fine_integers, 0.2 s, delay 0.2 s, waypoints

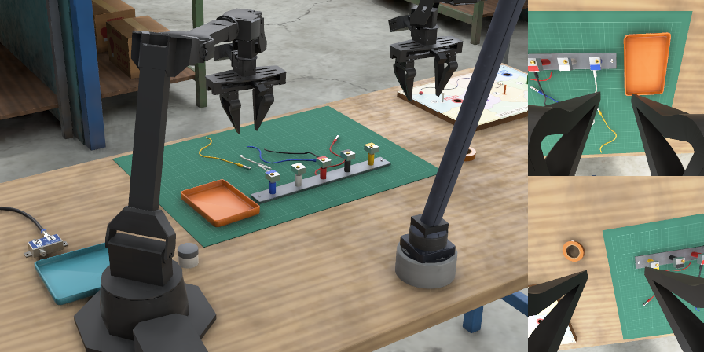R 357 -209 160, -2 2 -100, -4 100 2, 66. L 385 165 144, -2 3 -100, -6 100 3, 36. Camera -1040 736 818, 82 -35 -45, -39 -92 -1
35744,-20903,16022,641,-31207,-330,6600,38457,16530,14393,1004,-31253,-488,3566

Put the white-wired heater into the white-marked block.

35720,-20921,16023,642,-31194,-314,6600,38285,13154,10917,2058,-31307,-73,1466
